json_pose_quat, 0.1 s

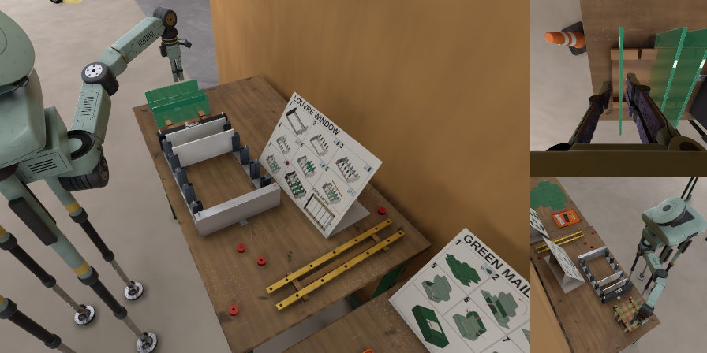R 657 490 152, 0 0 -100, -1 -100 0, 24. Base. Camera 390 -849 871, 32 61 -72, 88 -47 0
{"arm": {"position": [0.657, 0.490, 0.152], "rotation": [0.001, 1.000, -0.005, -0.002], "gripper": 0.024}, "base": [0.000, 0.000, 0.000]}

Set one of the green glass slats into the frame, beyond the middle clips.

{"arm": {"position": [0.652, 0.489, 0.151], "rotation": [0.000, 1.000, -0.005, -0.002]}}
